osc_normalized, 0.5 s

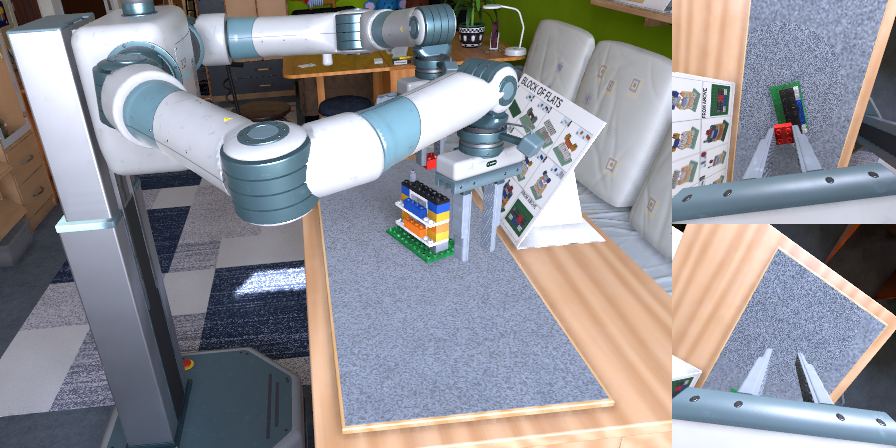R 611 -436 162, 0 0 -100, -91 -40 0, 43. L 608 -125 198, 0 0 -100, -95 -32 0, 30. Base. Camera 359 -1202 630, 4 88 -47, 100 -8 -6

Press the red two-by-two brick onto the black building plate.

[0.001, 0.000, 0.000, 0.000, 0.000, 0.000, 0.32, -0.031, -0.122, -0.200, 0.001, 0.001, 0.072, 0.68, 0.000, 0.000, 0.000]
